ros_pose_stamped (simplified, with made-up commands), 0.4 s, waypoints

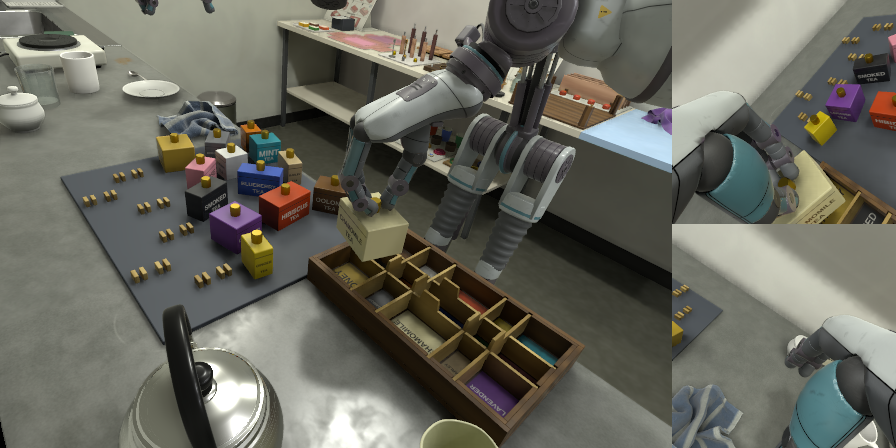R 591 -571 1163, 0 0 -100, 100 0 0, 119, tips 21 -14 152, 30 130 154, 6 130 155. L 662 171 1064, 2 0 -100, -90 43 -2, 7, tips 22 -45 153, 33 -72 154, 9 -72 154. Base. Camera 1030 478 1339, -57 -59 -56, -76 64 10
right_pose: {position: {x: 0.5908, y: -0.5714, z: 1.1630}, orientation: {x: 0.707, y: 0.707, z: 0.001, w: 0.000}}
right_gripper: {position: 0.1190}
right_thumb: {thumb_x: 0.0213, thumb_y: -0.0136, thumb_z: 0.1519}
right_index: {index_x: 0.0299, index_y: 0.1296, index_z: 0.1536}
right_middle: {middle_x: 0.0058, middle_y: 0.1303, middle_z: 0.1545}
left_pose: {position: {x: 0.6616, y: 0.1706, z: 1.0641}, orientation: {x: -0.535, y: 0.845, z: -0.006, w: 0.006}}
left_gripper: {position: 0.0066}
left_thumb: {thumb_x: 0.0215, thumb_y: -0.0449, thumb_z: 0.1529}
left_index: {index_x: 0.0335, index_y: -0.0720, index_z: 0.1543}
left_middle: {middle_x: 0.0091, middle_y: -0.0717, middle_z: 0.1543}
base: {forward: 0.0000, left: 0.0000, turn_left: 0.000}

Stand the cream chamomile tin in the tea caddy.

right_pose: {position: {x: 0.5909, y: -0.5719, z: 1.1627}, orientation: {x: 0.707, y: 0.707, z: 0.000, w: 0.000}}
right_thumb: {thumb_x: 0.0212, thumb_y: -0.0135, thumb_z: 0.1519}
left_pose: {position: {x: 0.6690, y: 0.2736, z: 1.0497}, orientation: {x: -0.655, y: 0.755, z: -0.004, w: 0.007}}
left_gripper: {position: 0.0000}
left_thumb: {thumb_x: 0.0216, thumb_y: -0.0536, thumb_z: 0.1502}
left_index: {index_x: 0.0327, index_y: -0.0682, index_z: 0.1531}
left_middle: {middle_x: 0.0087, middle_y: -0.0684, middle_z: 0.1533}
base: {forward: 0.0000, left: -0.0002, turn_left: 0.000}
